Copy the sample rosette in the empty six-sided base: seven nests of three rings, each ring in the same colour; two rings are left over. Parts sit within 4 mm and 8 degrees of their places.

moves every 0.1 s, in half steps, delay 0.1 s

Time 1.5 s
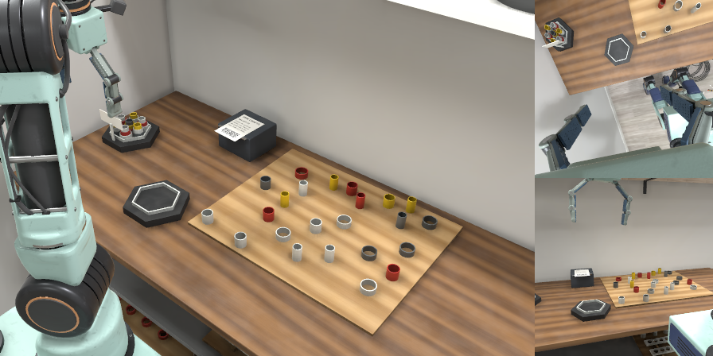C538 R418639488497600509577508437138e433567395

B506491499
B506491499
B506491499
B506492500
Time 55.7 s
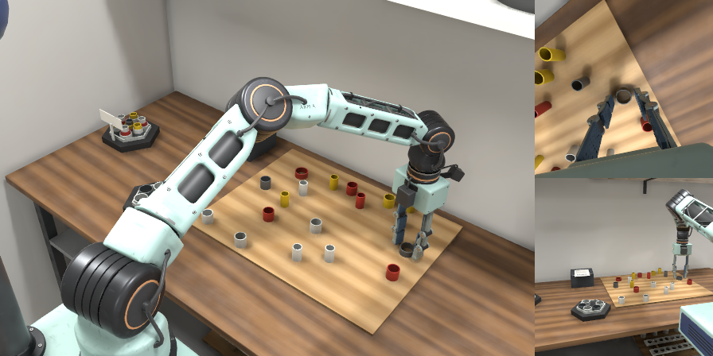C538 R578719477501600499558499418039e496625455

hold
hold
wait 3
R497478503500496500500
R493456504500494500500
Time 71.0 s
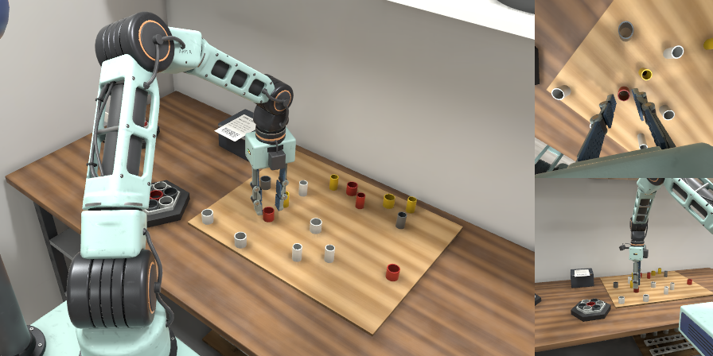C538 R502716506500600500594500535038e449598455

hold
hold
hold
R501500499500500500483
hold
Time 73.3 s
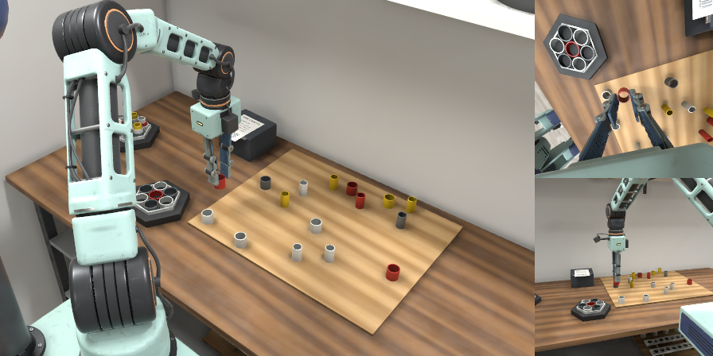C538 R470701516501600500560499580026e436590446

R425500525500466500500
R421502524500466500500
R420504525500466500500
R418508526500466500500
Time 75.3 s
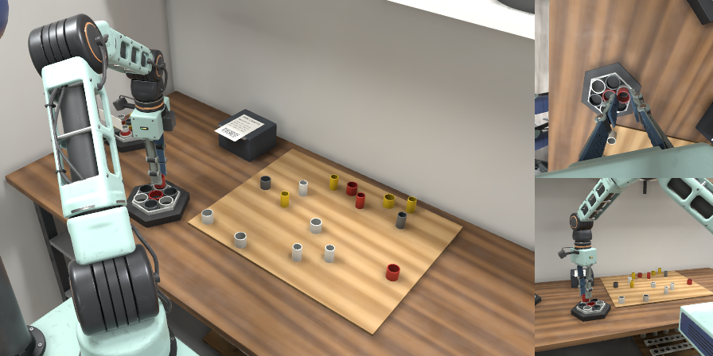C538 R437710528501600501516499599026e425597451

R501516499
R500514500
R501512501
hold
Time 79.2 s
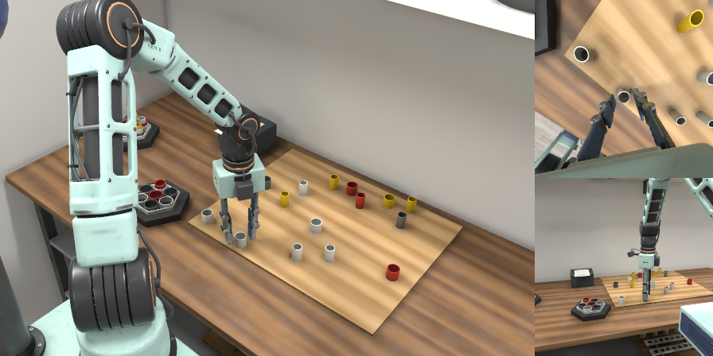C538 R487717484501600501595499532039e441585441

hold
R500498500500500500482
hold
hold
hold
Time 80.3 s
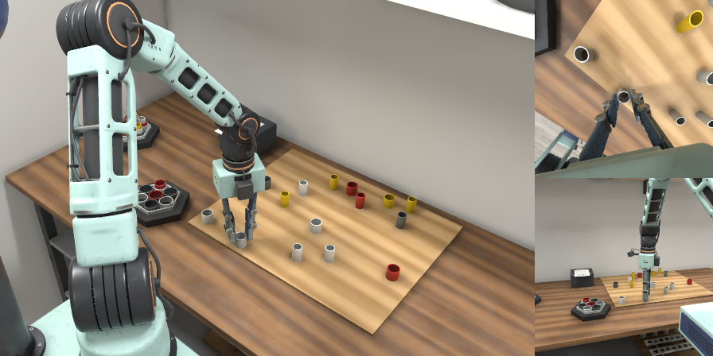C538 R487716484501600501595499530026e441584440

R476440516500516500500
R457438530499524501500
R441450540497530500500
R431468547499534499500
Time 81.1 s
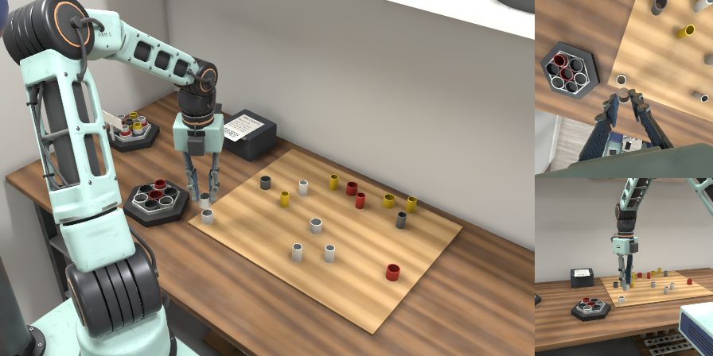C538 R463701500501600500599499488026e422585436

R433500546501534501500
R433500546500534500500
R428502548500534500500
R428502548501534501500
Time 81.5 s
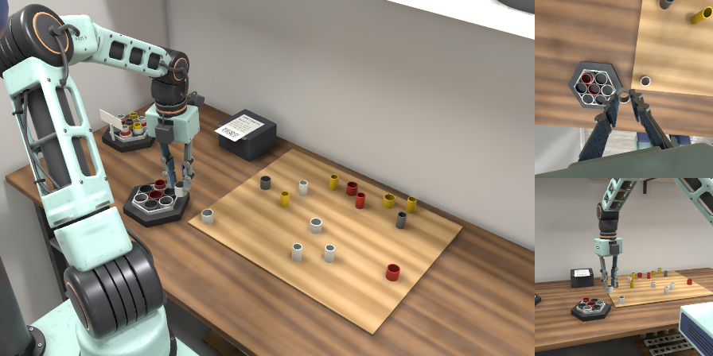C538 R448701511501600500593499463026e414591440

R426504550501534501500e461538517
R426508550501532501500e461542520
R434516545501526501500e469540520
R447520537501520501500
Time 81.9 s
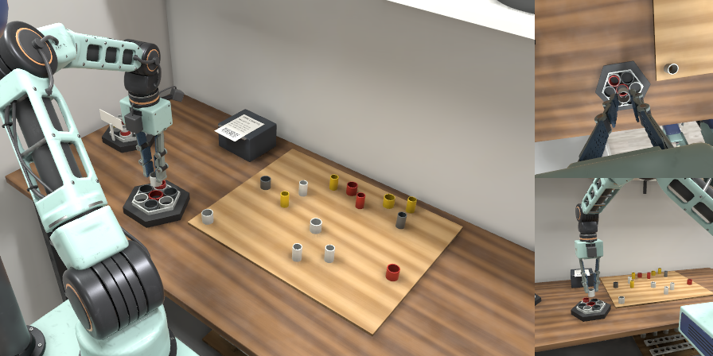C538 R433702521501600500581499442026e405600444

R466524523501512501500
R485522510501506501500
R497514503
R500506500500502500500
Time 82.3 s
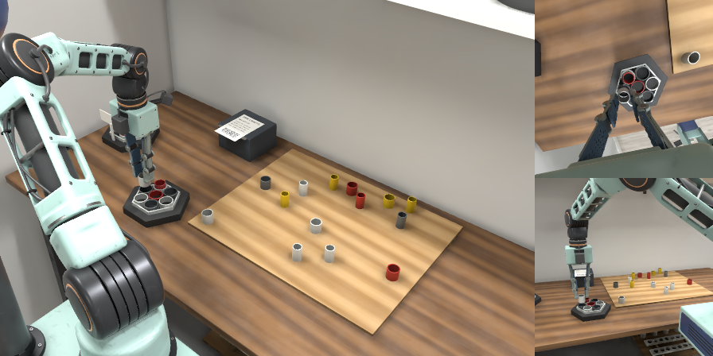C538 R428707525501600500578500437026e404604446

hold
hold
R501504499
R501510499
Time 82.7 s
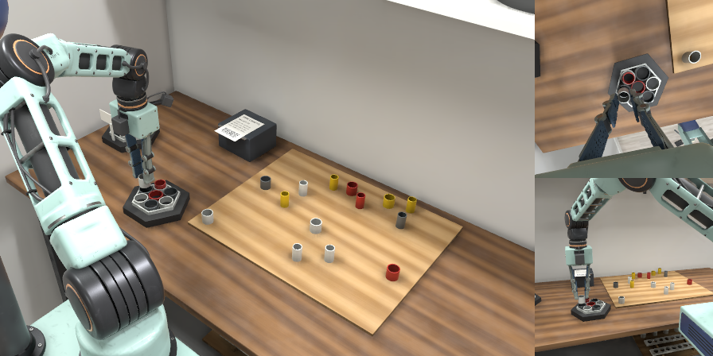C538 R428707524501600500577500437026e403604446

R500512500
R500510500
R500510500
R500510500
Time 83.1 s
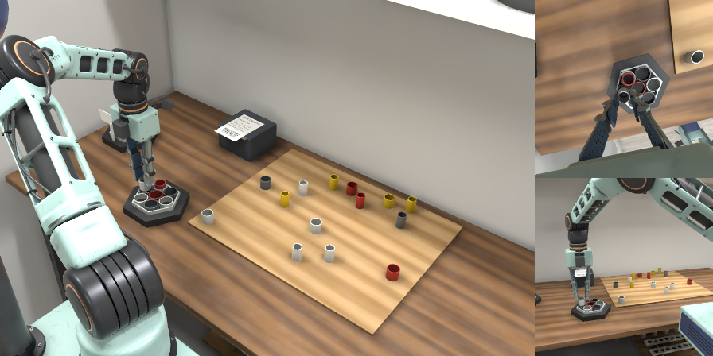C538 R428710524501600500577500436026e403605447

R500512500
R500514500
R501514499
R501512499
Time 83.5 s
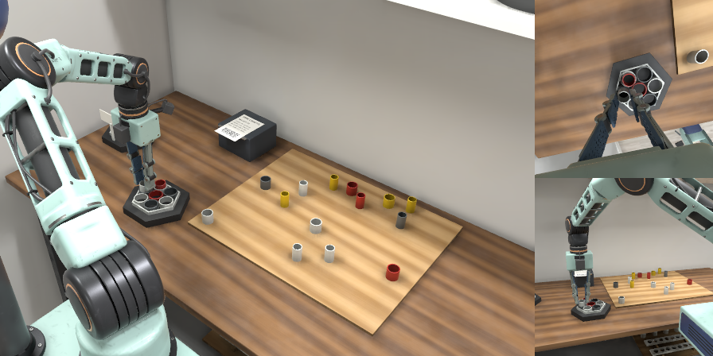C538 R428712524501600500577500437026e403606448

R500508500
hold
hold
hold
R500500500500500500513
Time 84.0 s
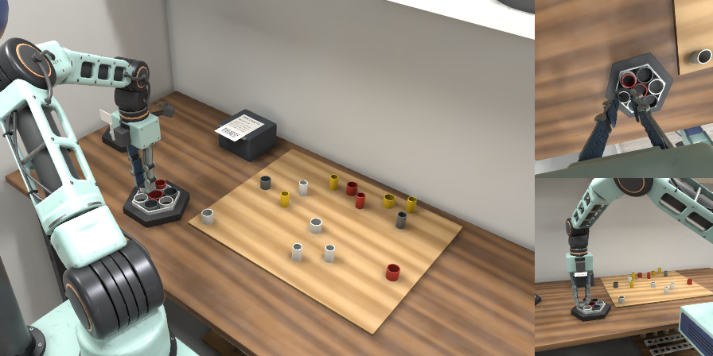C538 R428713524501600500577500437026e403607448

hold
hold
hold
hold
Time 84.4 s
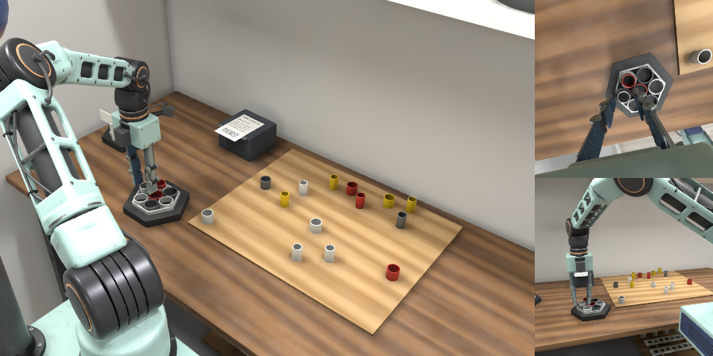C538 R428713524501600500577500437039e403607448

hold
R508480497
R521462490
R552464475500502500500e515470484
R580478464500504500500e524470490
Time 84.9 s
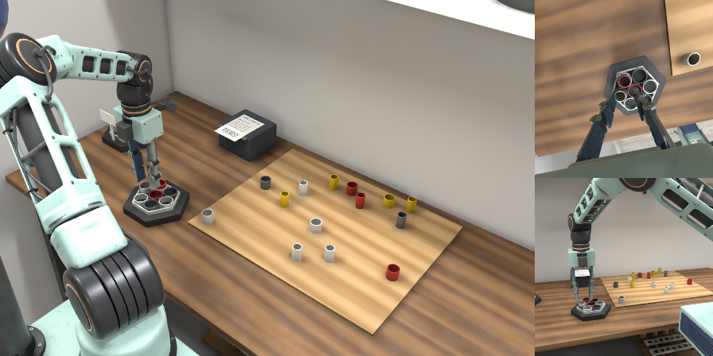C538 R434708522501600500577500436039e405603446

R597490458500506500500e534470494
R600494455500506500500e538472498
R601498454500506500500e538478501
R601498454499506499500
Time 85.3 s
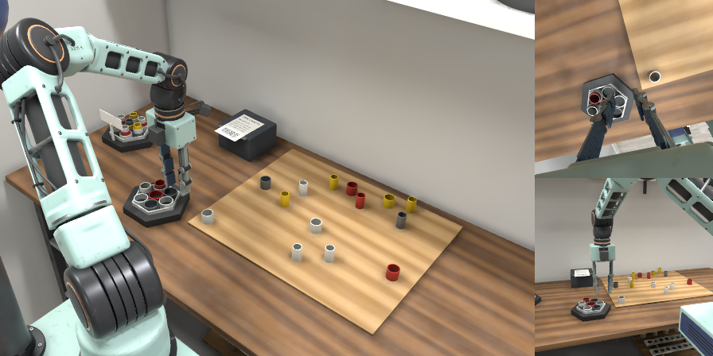C538 R455706512500600501574500433039e413596445

R600500455499508499500
R601500454499508499500
R601500454500508500500e545490511
R601500454499508499500e544496512
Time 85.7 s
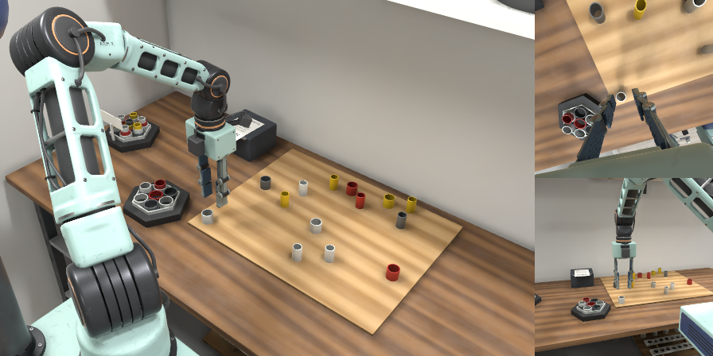C538 R477706501500600501570500429039e423593446

R601500454499508499500e550498512
R601500454500508500500e552498512
R600500455500508500500
R600500455499508499500
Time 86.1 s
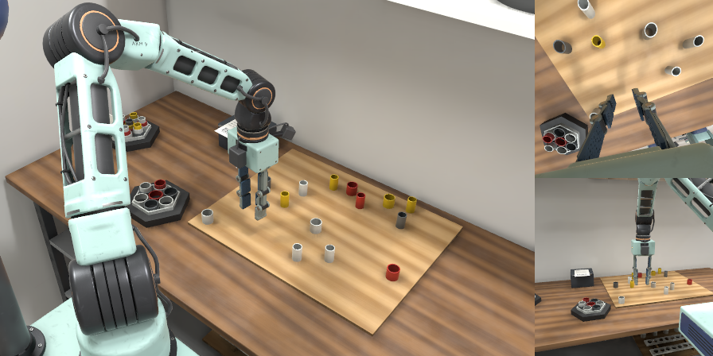C538 R499706491500600500566500425039e435592449

R603500455499508499500
R601500454500508497500e560510513
R600500455501508499500e560514513
R601500454500508500500
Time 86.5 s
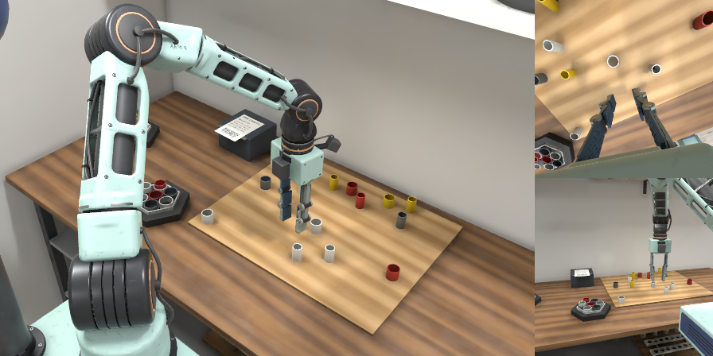C538 R521706481500600500561500421039e449594452

R601500454499506499500
R600500455500506497500
R601500454501506499500e572524506
R601504454500506500500
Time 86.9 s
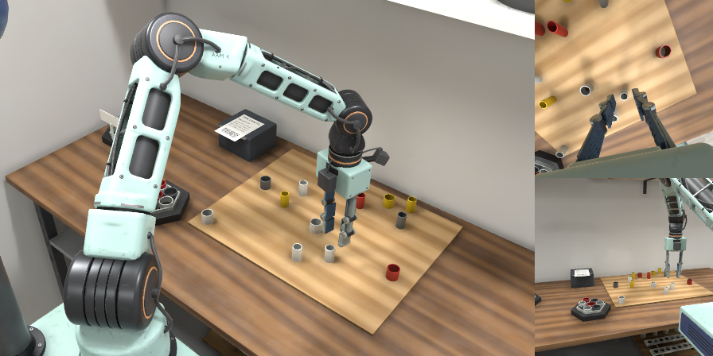C538 R543706470500600500557500418039e465599453

R598510456499506499500
R596516456500506497500
R576528465501506499500
R558540475
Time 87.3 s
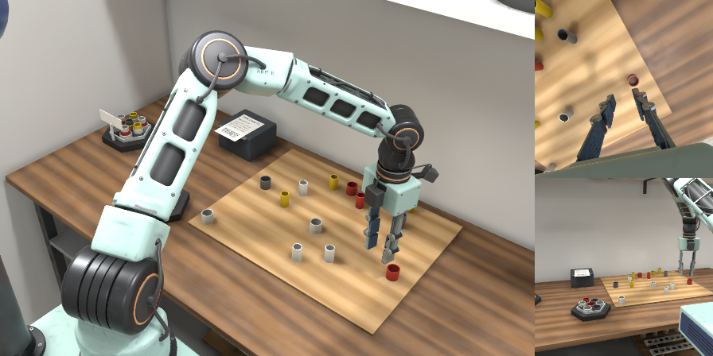C538 R563710461500600499554499416039e482606452

R531542488
R510534496
R499518501e497510509
hold
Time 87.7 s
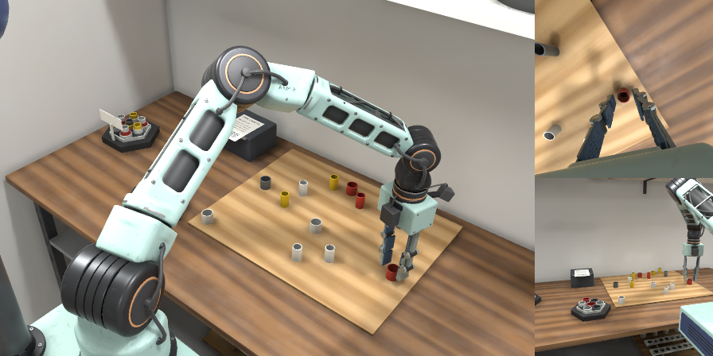C538 R567717459500600499553499415039e487611453

hold
hold
R500500500500500500482
hold
hold
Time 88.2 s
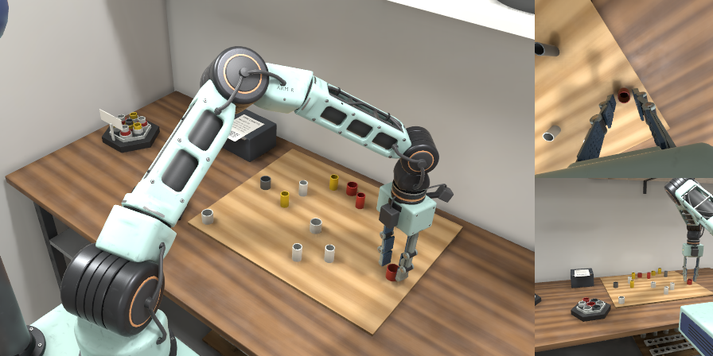C538 R566717459501600499553499415035e486611453

hold
hold
hold
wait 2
R497476500500498500500
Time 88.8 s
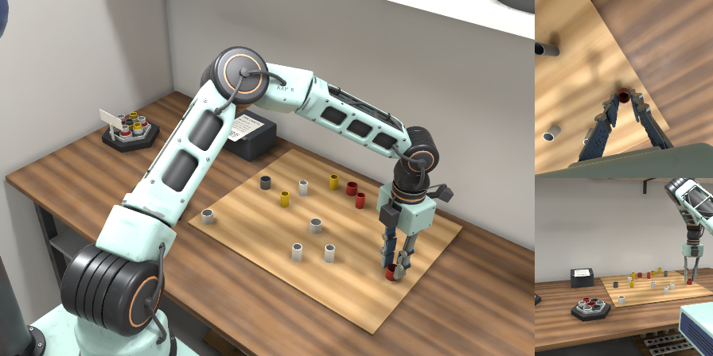C538 R566717459501600499553499415026e486611453

R492452503500494500500
R468434513500488500500
R442436525500484500500
R417450534500480500500e425452494
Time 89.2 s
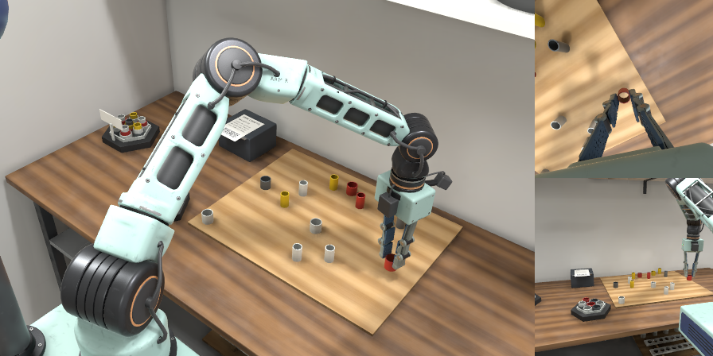C538 R562707461501600500559499419026e478602451

R404470538499476501500e421460495
R399486541499474501500e424464492
R397494539499472501500e429468490
R397498539499472501500e433470485
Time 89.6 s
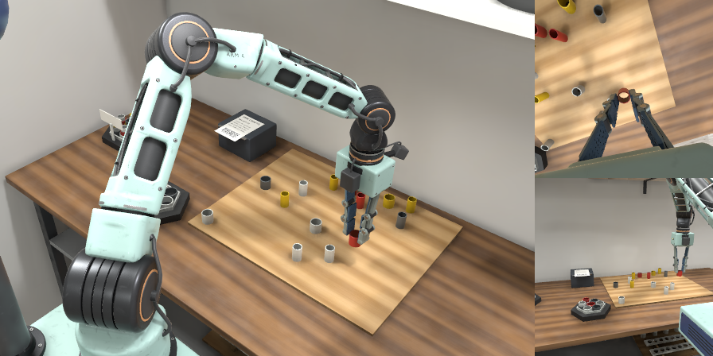C538 R541701470502600500572499431026e461593449

R396500541499470501500e436472482
R399500541499470501500e440476481
R399500541500470503500e445480479
R397500539501468501500e446482478
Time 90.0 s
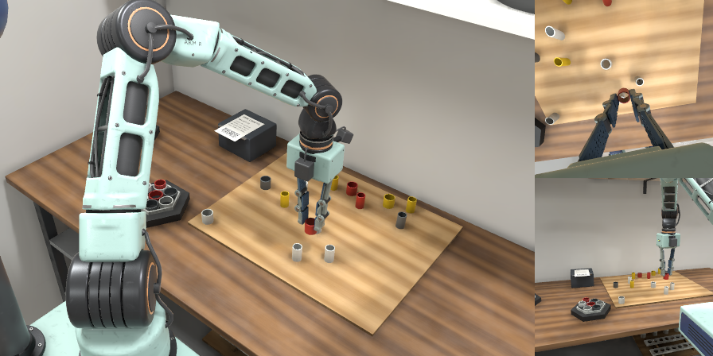C538 R519701479501600500586499449026e447587445

R397500539500468500500
R396500541499468501500
R396500541499466501500
R397500539500468503500
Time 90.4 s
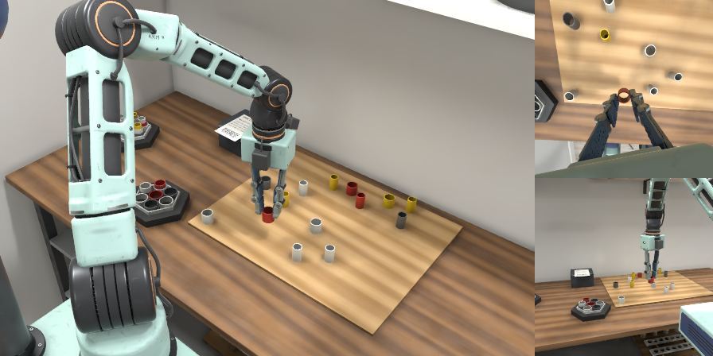C538 R496701488501600500596499471026e437584440

R397500539501468501500e459496485
R396500541500468500500
R397500539500470500500
R397500539501470501500
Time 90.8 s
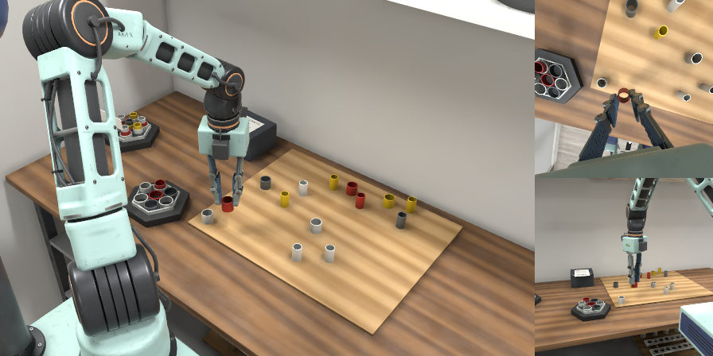C538 R474701497501600500600499495026e428584437

R397500542500470503500e465508496
R397500539499472501500e462514502
R397502539500474500500e465514502
R400504539501476501500e466516503
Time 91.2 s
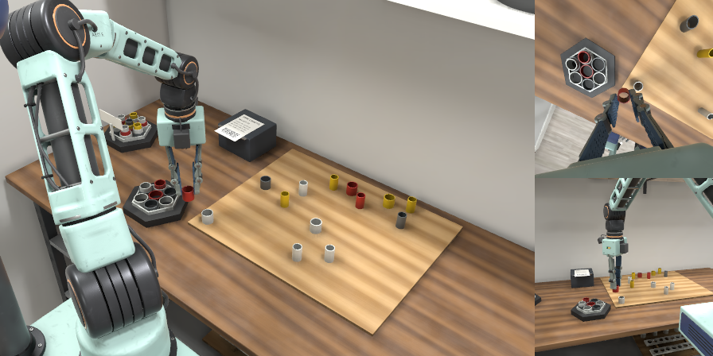C538 R451701506501600500599499517026e420586437

R400508539501478501500
R410514535501482501500
R430520526501486501500
R456524516501490501500
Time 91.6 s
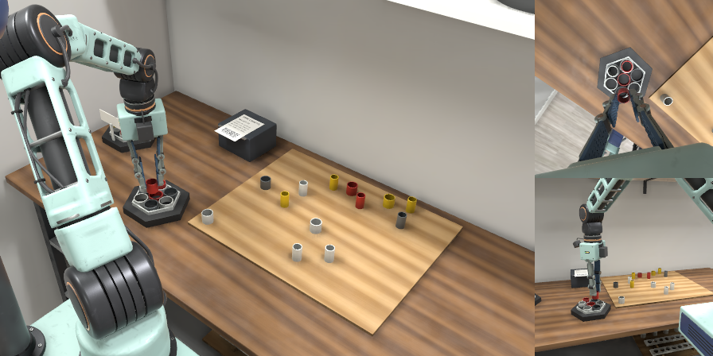C538 R431703514501600500595499532026e413591439

R480524509501494501500
R494514503
R499506501
hold
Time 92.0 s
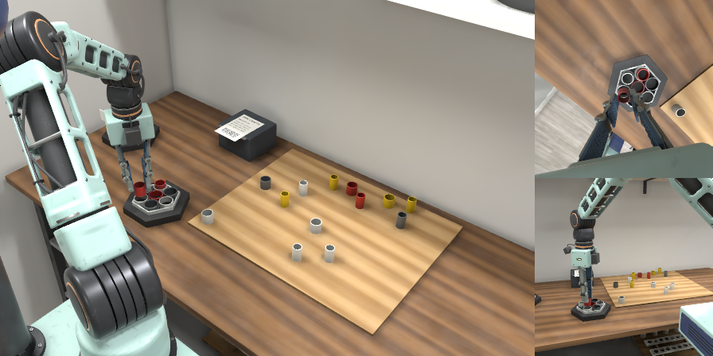C538 R427707516501600501594499535026e412593441

R500500500
hold
R500504500
R500510500
R500512500
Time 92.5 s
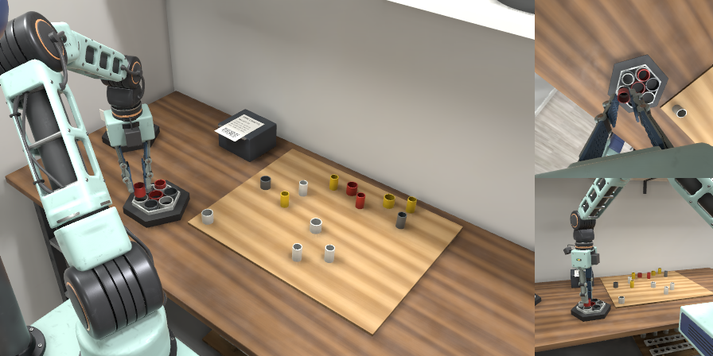C538 R427708516501600501594499535026e412593441

R500510500
R501510499
R501512499
R500514500
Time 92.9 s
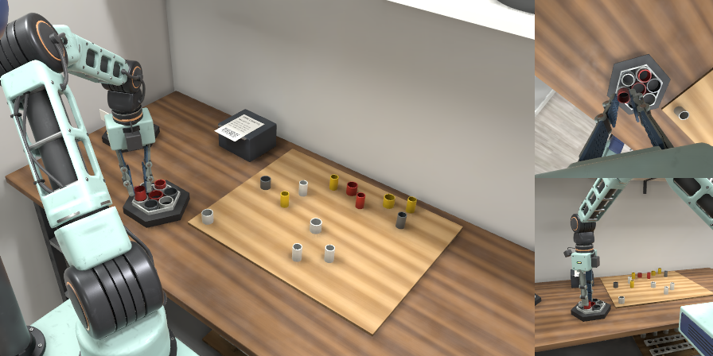C538 R427710516501600501594499535026e412594442

R500516500
R500514500
R500512500
hold
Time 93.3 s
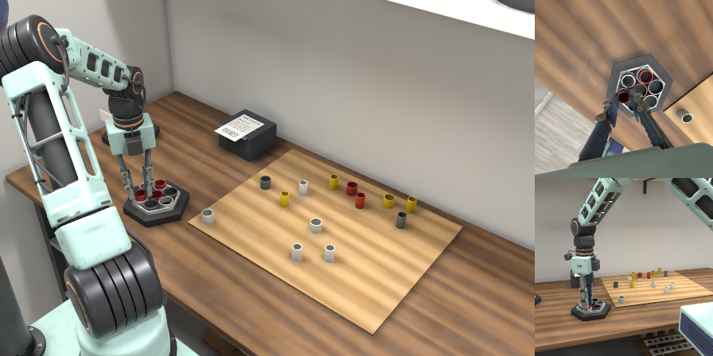C538 R427713516501600501594499535026e412595443

R500502500
hold
hold
R500500500500500500513
hold
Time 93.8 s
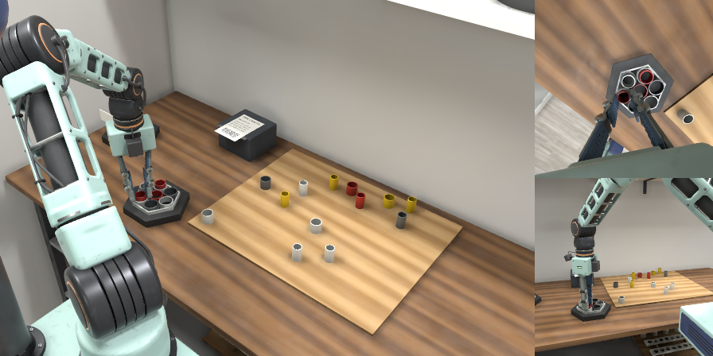C538 R427714516501600501594499535029e412596443

hold
hold
hold
hold
R508480497500498500500e499492493
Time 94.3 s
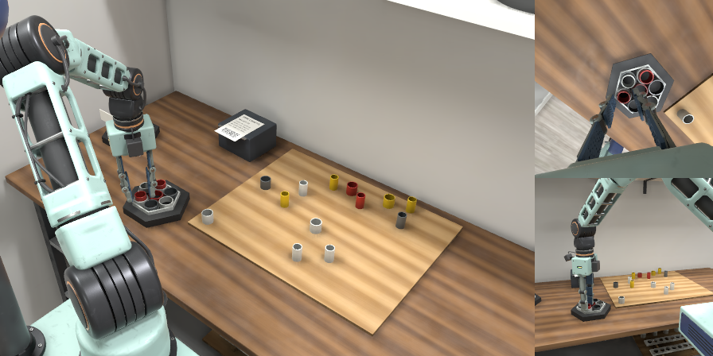C538 R427714516501600501594499535039e412596443

R520462494500496500500
R551464485500488500500
R585478476500482500500
R601490471499476501500
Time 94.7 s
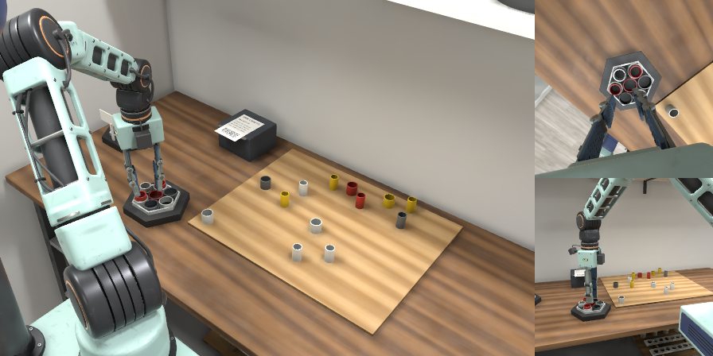C538 R438707513501600501590499543039e418590440

R603496469499474499500e549482498
R603506469499474499500e547488504
R599514471500474500500e547494509
R582530476500480500500e540502517
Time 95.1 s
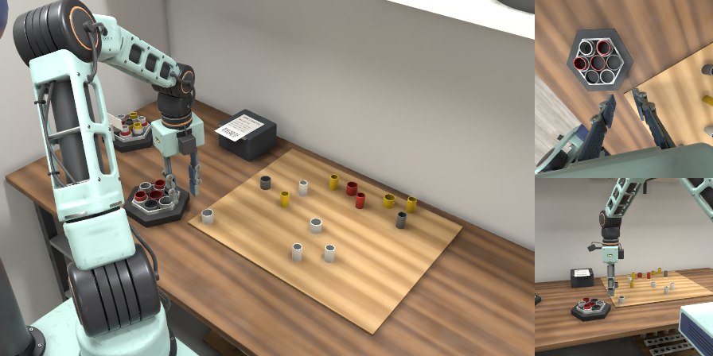C538 R460708506500600501580499560039e429587441

R555542484499486499500
R527544493499492499500
R508534497
R501518499
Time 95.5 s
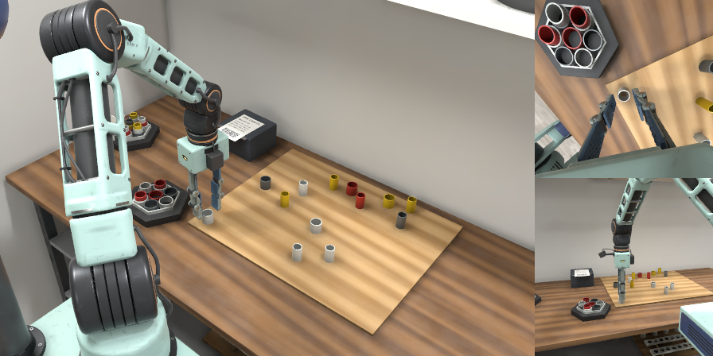C538 R467717503500600500576500565039e433590446

hold
hold
hold
R499500501500500500483
hold
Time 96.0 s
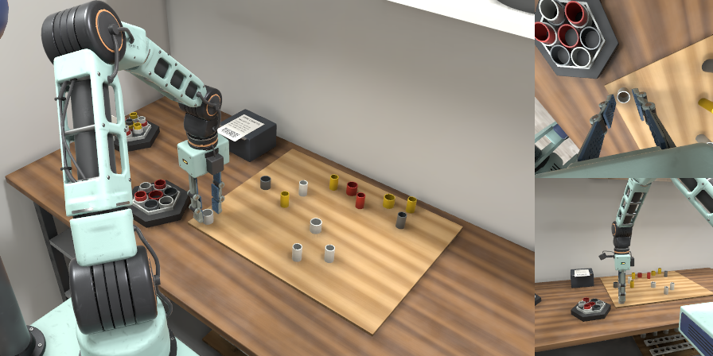C538 R467717503501600500576500565039e433590446

hold
hold
hold
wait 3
R499478499500496500500
